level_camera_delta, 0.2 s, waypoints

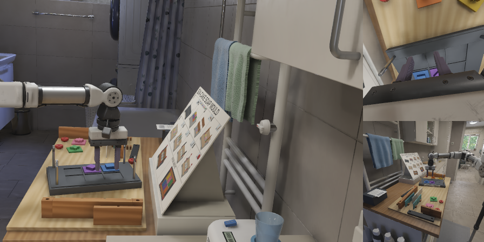R -198 466 1189, 0 100 0, -94 0 -34, 48. Camera 552, 2 25 97, 100 -7 0

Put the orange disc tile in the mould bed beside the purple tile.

R502502475
